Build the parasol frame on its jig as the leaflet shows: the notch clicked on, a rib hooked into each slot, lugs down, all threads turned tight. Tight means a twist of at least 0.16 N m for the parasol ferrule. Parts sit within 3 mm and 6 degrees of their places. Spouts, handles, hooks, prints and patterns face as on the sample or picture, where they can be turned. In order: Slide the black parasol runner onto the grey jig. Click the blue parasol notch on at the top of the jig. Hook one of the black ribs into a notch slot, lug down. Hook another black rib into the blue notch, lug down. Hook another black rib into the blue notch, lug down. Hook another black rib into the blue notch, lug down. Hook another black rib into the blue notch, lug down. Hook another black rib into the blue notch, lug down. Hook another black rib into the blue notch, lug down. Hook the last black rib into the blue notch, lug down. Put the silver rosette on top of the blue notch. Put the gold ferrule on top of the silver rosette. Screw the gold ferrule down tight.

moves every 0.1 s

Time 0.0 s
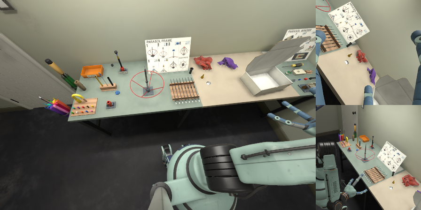C563 R644596301449507586578463549142t500418647i571541647m429541647e620526254

hold
B502502500
B507506499
B515512497
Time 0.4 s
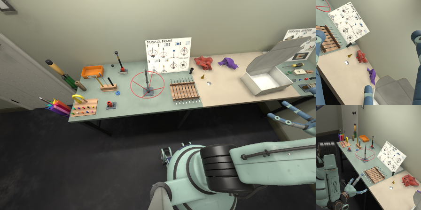C562 R644596301449507586579463549142t500418647i571541647m429541647e620526254

B522519495
B528525494
B533529493
B536531493
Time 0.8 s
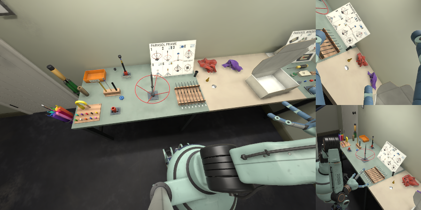C562 R644596301449507586578463549142t500418647i571541647m429541647e622526253

B538532493
B539533492
B539533492
B537532492
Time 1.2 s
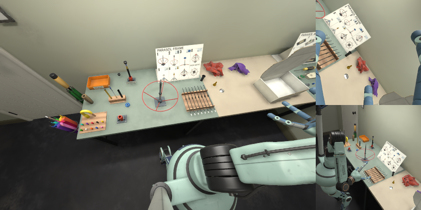C563 R644596301449507586578463549142t500418647i571541647m429541647e623526253

B533529493
B529526494
B524521495
B517515497
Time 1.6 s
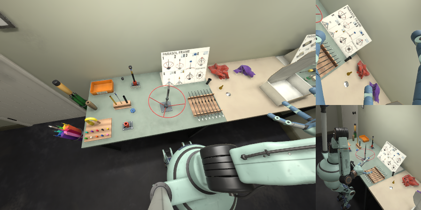C563 R644596301449507586578463549142t500418647i571541647m429541647e622525253

B510508498
hold
hold
hold
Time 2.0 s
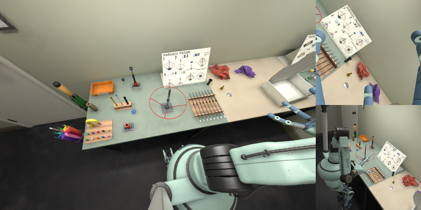C563 R644596301449507586579463549142t500418647i571541647m429541647e620526255

hold
hold
hold
hold
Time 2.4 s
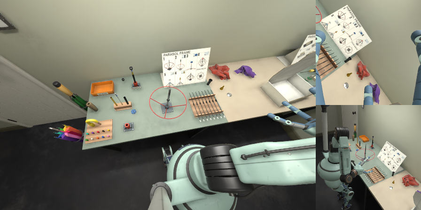C563 R644596301449507586578463549142t500418647i571541647m429541647e620526254

R498509510499498492500t500508500i493496500m507496500
R495520521498496482500t500512500i490494500m510494500
R493529530496494475500t500511500i490495500m510495500
R492535534495492470500t500508499i491495499m509495499
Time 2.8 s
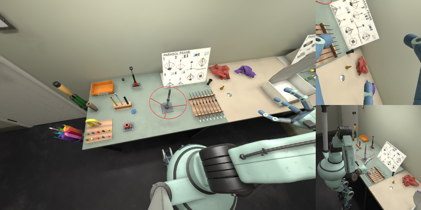C563 R642606311448525582561444556123t500430647i560535647m440535647e619525260

R492538535494489468500t500506500i491495500m509495500
R492539535493487468500t500505500i491494500m509494500
R494538536491486469500t500506500i490494500m510494500
R495538539489485470500t500507500i490494500m510494500
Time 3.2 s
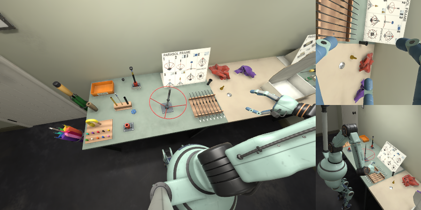C563 R639625327452558566517432571100t500438647i549528647m451528647e613524272

R496536546487485472500t500508500i490494500m510494500
R496533552485486475500t500508500i490494500m510494500
R496526558486488480500t500508500i490494500m510494500
R495518562487489485500t500508500i489494500m511494500
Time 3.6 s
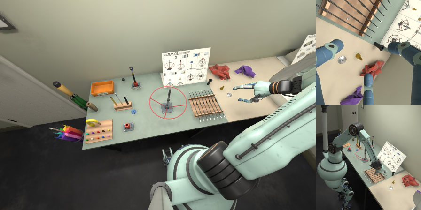C563 R637638350464583542479449583075t500448647i537521647m463521647e606527288

R492513565488489488500t500509500i494497500m506497500
R488511564489490490500t500511500i495497500m505497500
R485510564488491491500t500512500i496498500m504498500
R483511563487492489500t500505500i498499500m502499500
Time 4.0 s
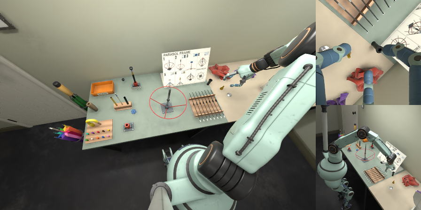C563 R631643378473594520458470586057t500461647i530518647m470517647e601539306

R481515562486494486500t500508498i487492496m513492496
R480520557486496483500t500505500i499500500m501500500
R483527546490499484500t500509498i491495497m509495497
R489531530494501488500t500501501i505503502m495503502
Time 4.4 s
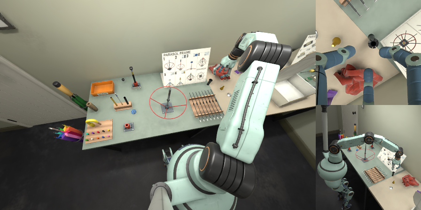C563 R624653400495600502450496586041t500469646i523514645m476514645e593560323

R494529514497501493500i505502501
R498523505499501496500m494503501
R500513501
Ri501501500
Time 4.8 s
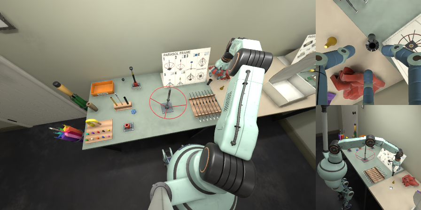C563 R623661403500600500451500587051t500467647i529516647m471517646e590570328

hold
R500500499
hold
R500502500
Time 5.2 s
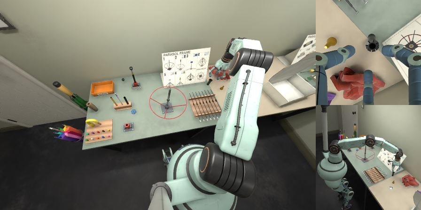C563 R623661403500600500451500587051t500467647i529517647m471517646e590569328

R498509501
R495517503
R495521503
R497521502
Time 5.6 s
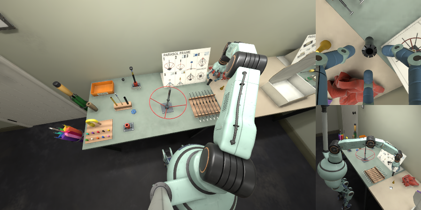C563 R621669404500600500451500587051t500467647i529517647m471517646e590573329

R498518501
R499514501
R500512500
R500509500
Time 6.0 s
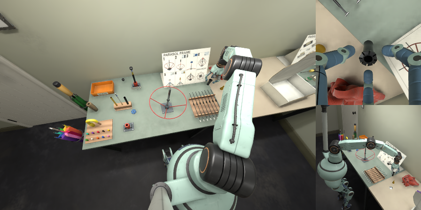C563 R621675404500600500451500587051t500467647i529517647m471517646e590578330

R500505500
hold
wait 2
Rt500505500i496498500m504498500
hold
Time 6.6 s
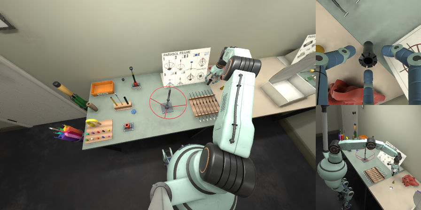C563 R621676404500600500451500587047t500469647i528516647m472516646e590579331

Rt500505500i496498500
Rt500505500i496498500m504498500
Rt500505500i496497500
Rt500505500i496497500m504498500
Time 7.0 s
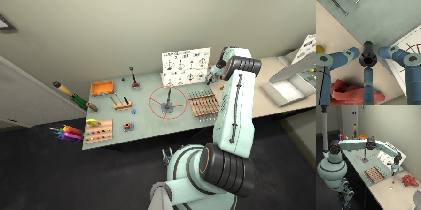C563 R621676404500600500451500587036t500475647i523513647m476514646e590579331

Rt500505500i496497500m504498500
Rt500505500i496498500
Rt500505500i496498500m504498500
Rt500501500i499500500m500499500
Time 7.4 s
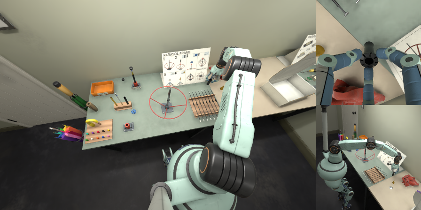C563 R621676404500600500451500587029t500480647i520512647m479513647e590579331

Rt500506497i492495496m508495497
Rt500512494i484491492m515491492
Rt500517492i480488489m521488489
hold
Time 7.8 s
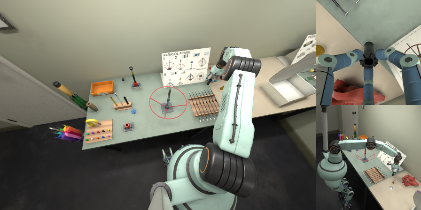C563 R621676404500600500451500587026t500481646i518511646m480512646e590579331

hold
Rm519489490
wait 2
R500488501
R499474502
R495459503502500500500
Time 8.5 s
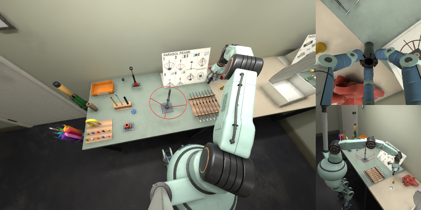C563 R620670405500600500451500587026t500481646i518511646m480512646e590576330

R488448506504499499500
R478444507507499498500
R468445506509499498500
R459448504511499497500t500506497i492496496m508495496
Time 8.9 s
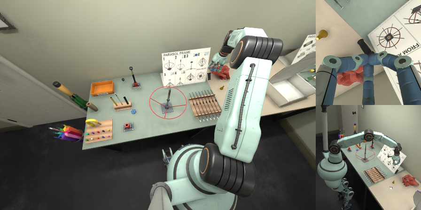C563 R611647407502599511450492586000t500493641i506503640m494504640e582554325

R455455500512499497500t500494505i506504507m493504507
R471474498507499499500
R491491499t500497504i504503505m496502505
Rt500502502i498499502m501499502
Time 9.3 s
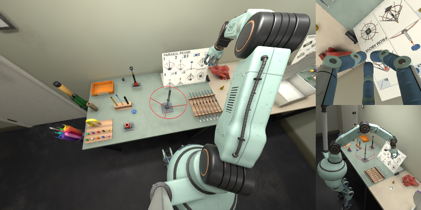C562 R599634407505597522448484584010t500488646i511506646m488507646e575539318

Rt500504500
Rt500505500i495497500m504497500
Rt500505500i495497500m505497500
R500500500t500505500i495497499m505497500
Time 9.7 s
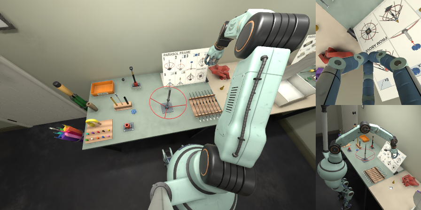C563 R599634407505598521448484584001t500492647i507504647m492505647e575539318

Rm505497500
R501501499t500503498i496497497m503498498
R506510494499502500500t500498499i500500498m499501498
R513523489498504501500t500488499i509505499m491505499
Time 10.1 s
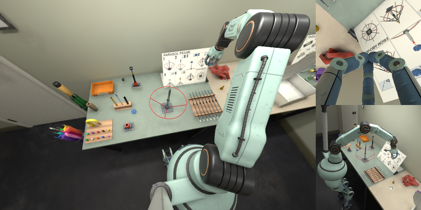C563 R600636406505598521449485585000t500493647i507504647m492504647e575540318

R524537494496508503500t500482499i516509499m485509499
R533548502493512504500t500483500i515509500m486508500
R535555505492513505500
R533556502493513504500
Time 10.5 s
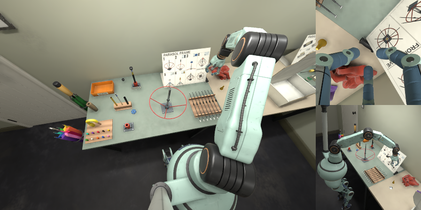C563 R613656406501599511464491593034t500474647i522513647m478512646e584557325

R524551501495510503500i502501500m498501500
R514544502497506502500
R507534503499503501500
R502525503
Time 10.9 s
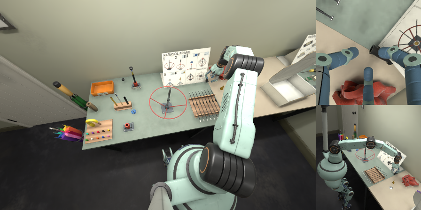C563 R620675406498600505475495597038t500473647i523514647m477513646e590578330

R500514502
hold
hold
hold
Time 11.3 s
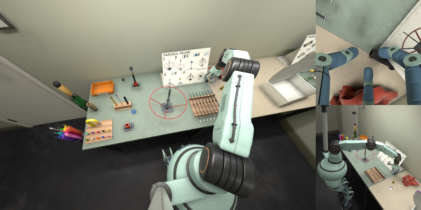C563 R620679407498600505475495597038t500473647i523514647m477513646e591581331

R500501501
R500503501
R500505501
R501506501
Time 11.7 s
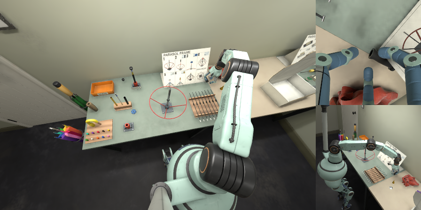C563 R620680407499600505475495597038t500473647i523514647m477513646e591582331

R501506501
R500505501
R499505500
R500506500
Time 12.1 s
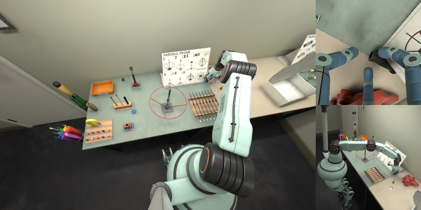C563 R620682408499600505475495597038t500473647i523514647m477513646e591585331

R500506500
R500506501500500499500
R500505501
R500505501
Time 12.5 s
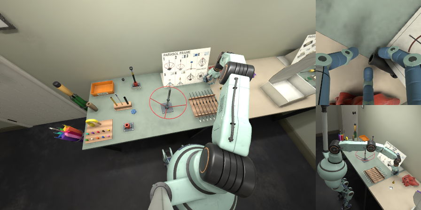C563 R620685408499600505474495597038t500473647i523514647m477513646e591587332

R500505500
R500504500
hold
hold
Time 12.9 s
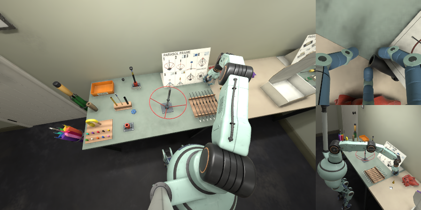C563 R620687408499600505474495597038t500473647i523514647m477513646e591588332

Rt500503500i498499500m502499500
R500500501t500506500i496497500m504498500
hold
Rt500506500i496497500m504498500
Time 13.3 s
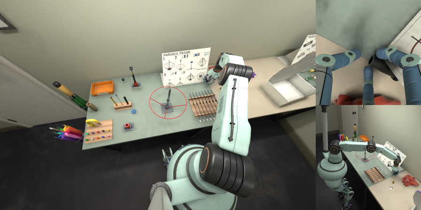C563 R620687408499600505474495597029t500478647i520511647m480512647e591589332

Rt500506500i496498500m504497500
Rt500506500i496498500m504497500
Rt500506500i495498500m504497500
Rt500506500i500500499m500501500
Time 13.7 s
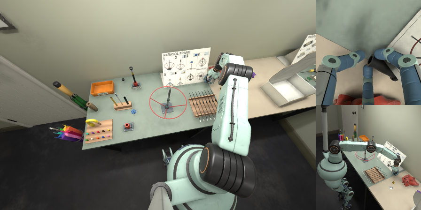C563 R620687408499600505474495597020t500486647i518510647m482509647e591589332

Rt500506500
Rt500506499i500501499
Rt500506499
Rt500505500i500501501
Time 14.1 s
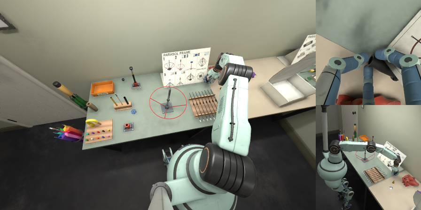C563 R620687408499600505474495597017t500493646i518510646m481511647e591589332

Rt500501499i497498499m505497498
Rt500503497i493496497m509495496
Rt500503497i492495496m509495496
Rt500504498i491496496m509496496
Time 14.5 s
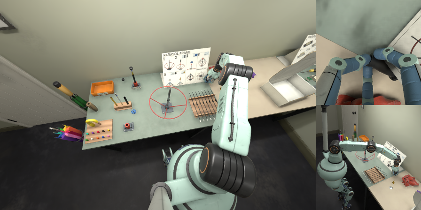C563 R620687408499600505474495597011t500496644i518508646m484507646e591589332

Rm508497497
R502499499
R508498497500498500500
R512498495500496500500
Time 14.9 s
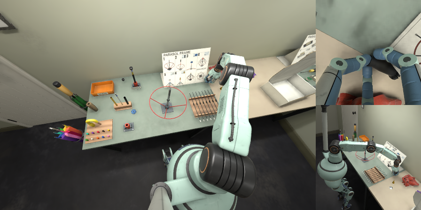C563 R623686407499600505472495596010t500497644i518508646m484507646e592588331

R512499492500495500500
R510500490500493500500
R509500489500490500500m509498497
R508500488500486501500
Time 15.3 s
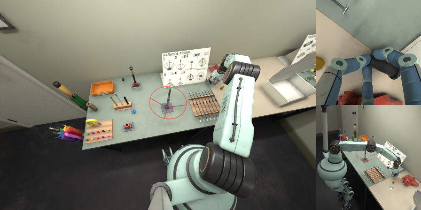C563 R627686403499600505460495592010t500497644i518508646m484507646e594585330

R507499488500480501500i491498497
R504500489500475500500
R502500493500470500500
R500500497500467500500
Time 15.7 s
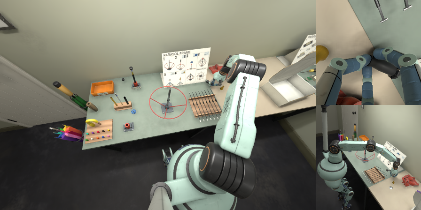C563 R629686399496600504427494568010t500497644i518508646m484507646e596582329

R499501499499466500500
R498500501499466500500
R497500502500466500500
R498501503500469500500m509499496
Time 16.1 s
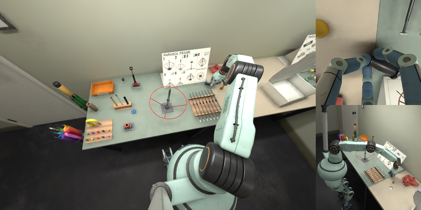C563 R628686399495600502403495523010t500497644i517508646m484507646e596584329

R498503503500473500500
R499502502500480500500t500501499
hold
R500501500500498500500
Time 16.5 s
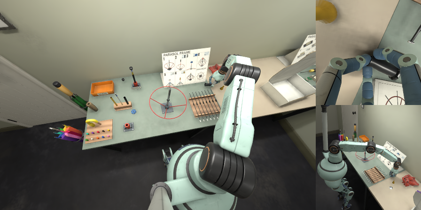C563 R627686400495600500400495500010t500497644i518508646m484507646e596587329

Ri491499497
hold
Ri495499498m505499498
Rt500501500i499500500m501500500
Rt500498500i502501500m498501500
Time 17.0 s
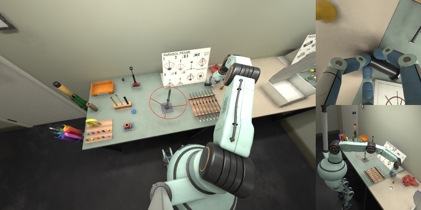C563 R627687400495600500400495500012t500496644i518508646m483507646e596587329

Rt500496500i503502500m497502500
Rt500485501i508505500m492505500
Rt500479502i511508500m489508500
Rt500482502i506505500m494505501
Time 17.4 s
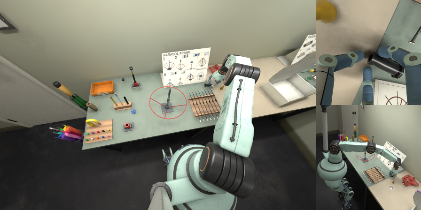C563 R627687400495600500400495500037t500479646i527514646m475513646e596587329

Ri499501500m499502500
Rm502500500
Rt500498500i497499500m502500500
hold
hold
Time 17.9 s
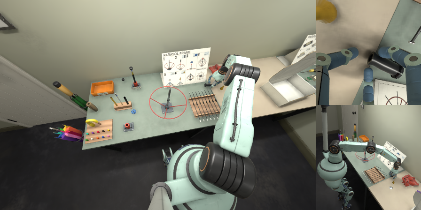C563 R627687400495600500400495500040t500472646i524514646m476514646e596587329

R499488500500502500500t500497500i502501500m498501500
R499477500501506500500
R497478500502515498500
R496486500502524496500
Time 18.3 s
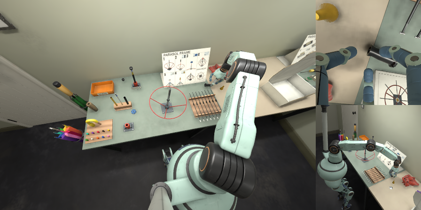C563 R627680400496600503401496512044t500470646i526515646m474515646e595579329

R494491502503531495500
R493495502503535494500
R493498501503535494500
R494499501503534494500
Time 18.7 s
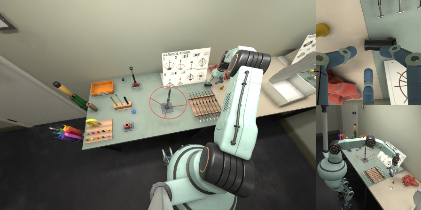C563 R624677401507600507419502558044t500469646i526515646m474515646e590571329

R494500502504534495500
R494502501504533495500
R494502501503533494500
R494502502503533494500
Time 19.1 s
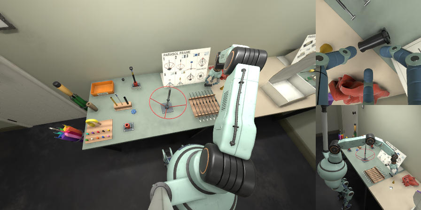C563 R622678401518598506457503590044t500469646i526515646m474515646e585569330

R494503502503533495500
R495503501503530495500
R497502501502519497500
hold
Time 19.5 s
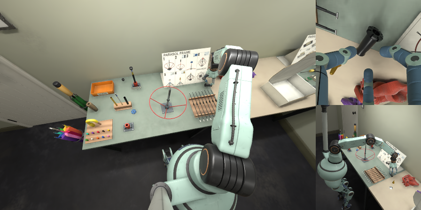C563 R620679402525597501497500600044t500469646i526515646m474515646e582572332

hold
hold
R500501500
R500504499500501500500
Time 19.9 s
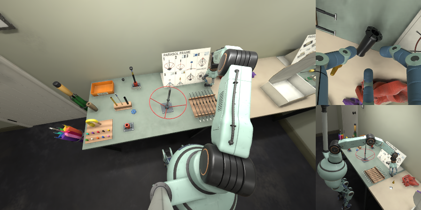C563 R620679402525597500498500600044t500469646i526515646m474515646e582572332

R500505499
R500506499
R500506499500500499500
R500506499
